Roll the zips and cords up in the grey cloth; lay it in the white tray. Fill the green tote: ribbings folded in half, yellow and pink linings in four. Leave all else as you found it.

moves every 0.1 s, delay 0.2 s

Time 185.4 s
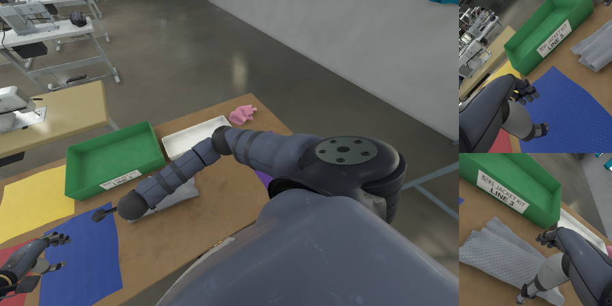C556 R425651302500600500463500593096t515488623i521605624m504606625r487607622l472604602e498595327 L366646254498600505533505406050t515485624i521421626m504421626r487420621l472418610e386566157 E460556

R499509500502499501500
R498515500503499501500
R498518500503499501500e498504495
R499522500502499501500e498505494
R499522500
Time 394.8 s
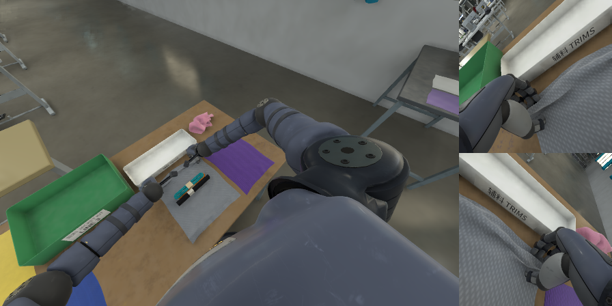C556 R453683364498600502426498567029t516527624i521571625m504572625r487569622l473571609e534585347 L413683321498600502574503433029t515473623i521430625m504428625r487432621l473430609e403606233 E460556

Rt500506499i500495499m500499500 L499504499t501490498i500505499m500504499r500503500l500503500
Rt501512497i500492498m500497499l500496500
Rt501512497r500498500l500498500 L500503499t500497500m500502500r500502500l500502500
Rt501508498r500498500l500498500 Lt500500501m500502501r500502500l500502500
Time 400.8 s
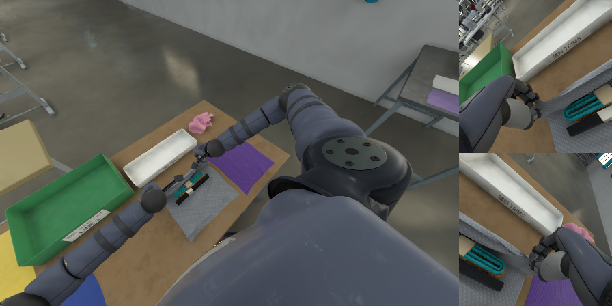C556 R469666349500600500426500567000t515547621i520559625m504556624r487554622l473556609e553574350 L428666305500600500574500433000t516455622i521441625m504443624r487447622l473445609e398605224 E460556

R515509488 L514510487
R513512489499500499500 L512512489
R511515490 L512514489499500499500
R510515491 L510514491
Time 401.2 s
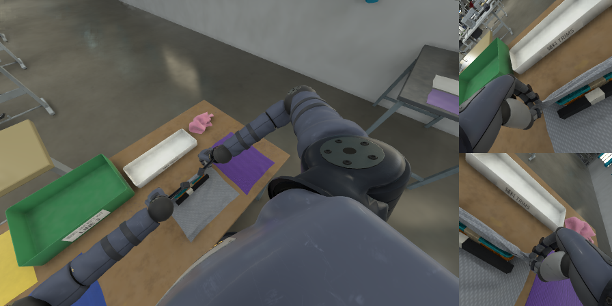C556 R475670344501600499426501567000t515547621i520559625m504556624r487554622l473556609e557576349 L434671300501600499574499433000t516455622i521441625m504443624r487447622l473445609e400608222 E460556

R509514493 L508515492
R507513495 L506514494
R504512496 L504512496
R503510498 L502509497
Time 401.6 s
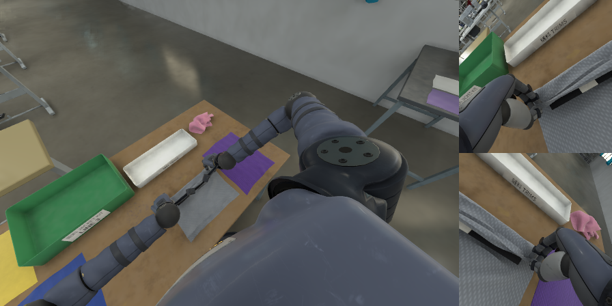C556 R478676341501600499426502567000t515547621i521559625m504556624r487554622l473556609e558580347 L437676297502600499574498433000t516455622i521441625m504443624r487447622l473445609e403611220 E460556

R502508499 L500507498m500504499
L499505499
hold
Ri500490497 Lr500501500
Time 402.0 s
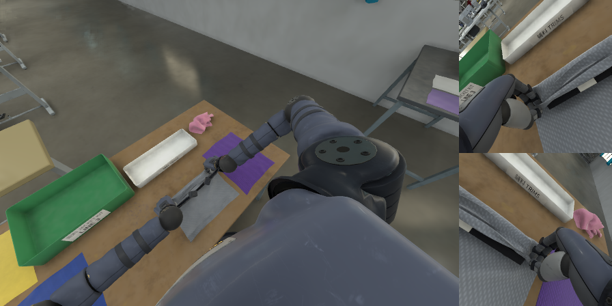C556 R478679340501600499426501567000t516547621i521559625m504556624r487554622l473556609e558582347 L438679296502600499574498433000t516455622i521441625m504445624r487447622l473445609e404612220 E460556

hold
hold
R500498501501500500500t502509496l500499500 L498498500500500501500
R498492500501500501500i499493497 L500493502501500502500
R496488501502500502500e501494502 L499488503502500502500e497496504
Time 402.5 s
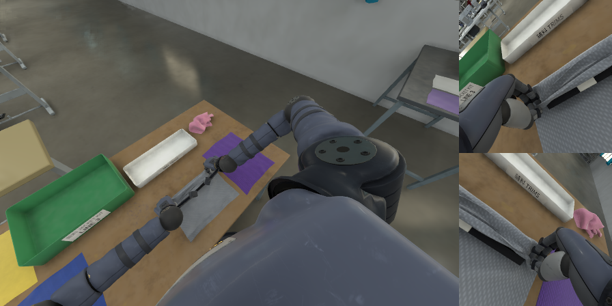C556 R479679340501600499426502567000t515550620i521555624m504556623r487554622l473556609e558582346 L438679296501600499574498433000t516455622i521441625m504445624r487448622l473445609e404612220 E460556

R496486503e500492503 L497486504502500502500e495494504
R494484505m500498499e500490504 L494483506e493493504
R493486506t501492505i500498501m500498502r500494500l500495500e500491504 L494485506
R495492504e499496502 L496492504
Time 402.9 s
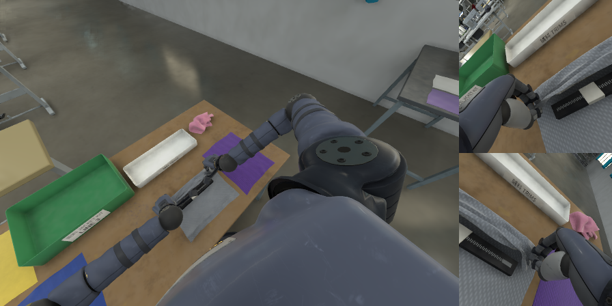C556 R477674341499600501426499567000t514550620i521556625m504556624r487554622l473555609e558579348 L437674297499600501574502433000t516455622i521441625m504445624r487448622l473445609e402610221 E460556

Rt501494504i500496500m500497501r500494500l500495500e500498501
Rt501498501m500499500r500501499l500501500
Rt501508497i500494498m500498499
R501501499t502510496m500498499
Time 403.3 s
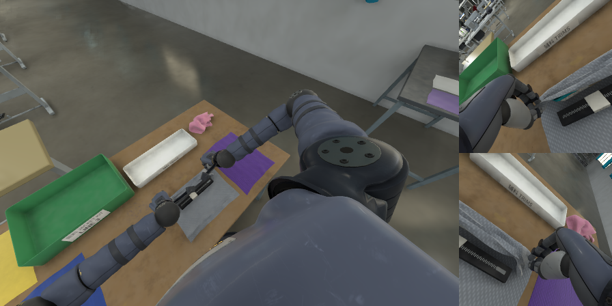C556 R476671343499600501426499567000t515543625i521554626m504553625r487548622l473550609e558578348 L436671299498600501574502433000t516455622i521441625m504445624r487448622l473445609e401609222 E460556

R502504497t501504498i500498499m500501499r500505501l500504500
R503505496501500501500t501495500i499502499m500504500r500507501l500505500
Rt500484501i500514501m500509500r501510500l500513500
R501501499t500484501i500510501m500511501r501507499
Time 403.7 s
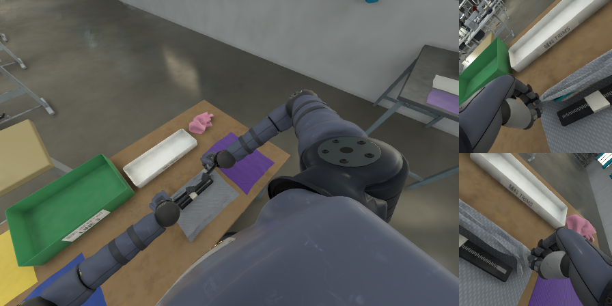C556 R476672342499600501426499567000t515545623i522554625m504553625r487552622l473554609e559579347 L436671299498600501574502433000t516455622i521441625m504445624r487448622l473445609e401609222 E460556

Ri500508501r500508500l500509500
Rt500495500i500502499r500506500l500504500
Rl500502500
hold
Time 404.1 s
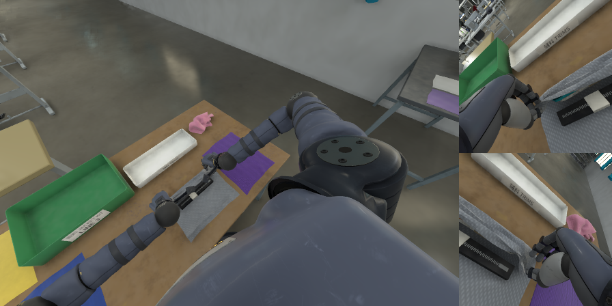C556 R477672342498600502426498567020t515529624i521565626m504564625r488562621l473566609e559579347 L436671299498600501574502433000t516455622i521441625m504445624r487448622l473445609e401609222 E460556

Rr500501500
Rt500495500i500505500m500505500r500506500l500505500
hold
hold
Rt500498500
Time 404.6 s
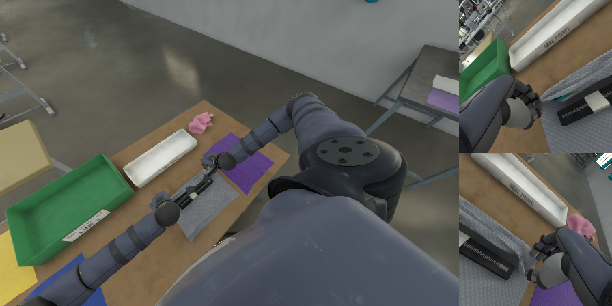C556 R477673342498600502426498567026t515527624i521568625m504567625r488568621l473570609e559579347 L436671299498600501574502433000t516455622i521441625m504445624r487448622l473445609e401609222 E460556

Rt500495500i500505500m500505500r500505500l500505500
Rt500493500i500506500m500507500r500506500l500507500
hold
hold
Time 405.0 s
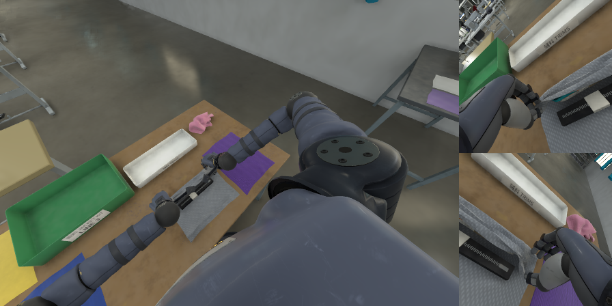C556 R477672342498600502426498567038t515521624i521574625m504574625r488575621l473576609e559579347 L436671299498600501574502433000t516455622i521441625m504445624r487448622l473445609e401609222 E460556

hold
hold
R501502499
R502507498
R503511497
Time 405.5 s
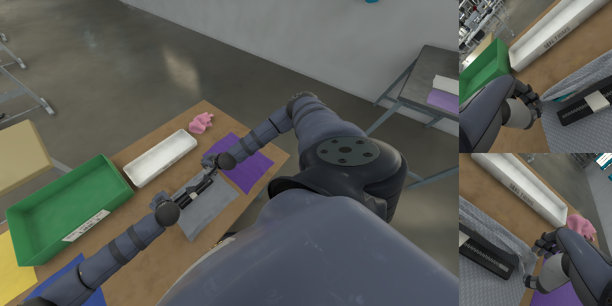C556 R477673342498600502426498567044t515517624i521576625m504577626r488577621l473579609e559579347 L436671299498600501574502433000t516455622i521441625m504445624r487448622l473445609e401609222 E460556

R502511497
R501508498
R500504499
hold
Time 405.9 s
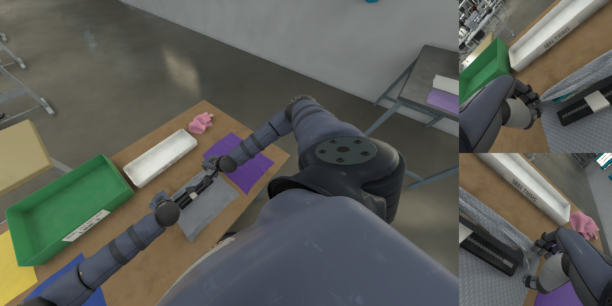C556 R478677341498600502426498567044t515517624i521576625m504577626r488577621l473579609e558582346 L436671299498600501574502433000t516455622i521441625m504445624r487448622l473445609e401609222 E460556

hold
R500504500t500501500i500499500m500499500r500499500l500499500
R500508500i500501500r500497500l500497500
R500509500t501505500i500498500m500498500r500494500l500494500
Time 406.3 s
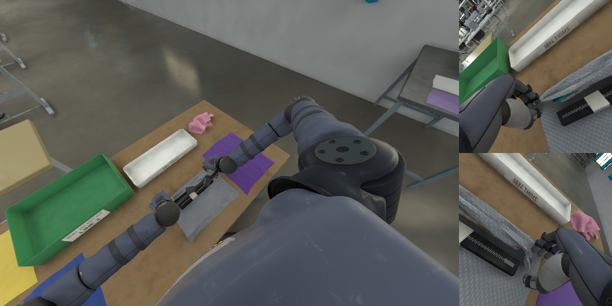C556 R478678341498600502426498567044t515517624i521576625m504577626r488577621l473579609e558583346 L436671299498600501574502433000t516455622i521441625m504445624r487448622l473445609e401609222 E460556

R500507501t500502500r500499500l500499500
R500504500t500504500r500496500l500496500
R500502500t500499500r500502500l500502500
hold
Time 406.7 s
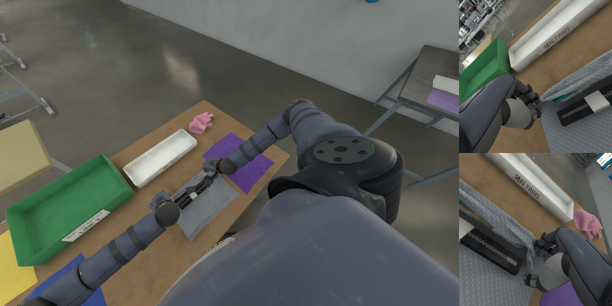C556 R478681340498600502426498567039t515521624i521574625m504575625r488572621l473574609e557584345 L436671299498600501574502433000t516455622i521441625m504445624r487448622l473445609e401609222 E460556

Rt500502500i500497500m500496500r500499500l500499500
Ri500499500m500499500r500496500l500496500
Rt501510498i500496499m500497499r500495500l500495500
Rt500501500i499500500m500499500
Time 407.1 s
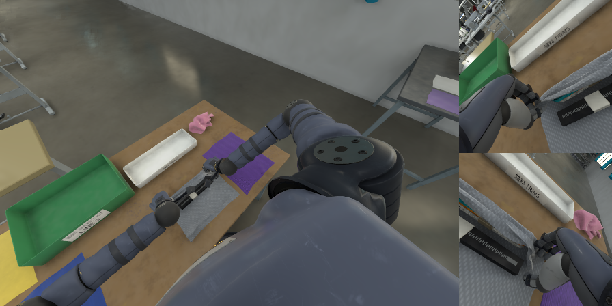C556 R478681341498600502426498567036t515522624i521572625m504572625r488572621l473574609e557585345 L436671299498600501574502433000t516455622i521441625m504445624r487448622l473445609e401609222 E460556

Rt500507499i500496500m500497500r500497500l500497500
Rt499497501i500499501m500499500r500502500l500501500
Rt500502500i500499500m500499500r500498500l500498500
Rt500500501i500498500m500497500r500499500l500499500
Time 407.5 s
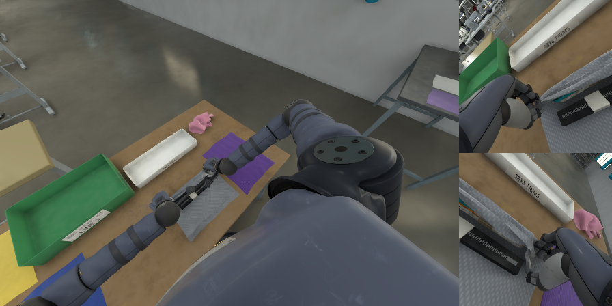C556 R478681341498600502426498567028t515527624i521570625m504571625r488568621l473570609e557585345 L436671299498600501574502433000t516455622i521441625m504445624r487448622l473445609e401609222 E460556

Rt500503500m500499500r500496500l500496500
Rt501510498i500494499m500497499r500497500
Rt500503500i500496500m500495500r500497500l500497500
hold
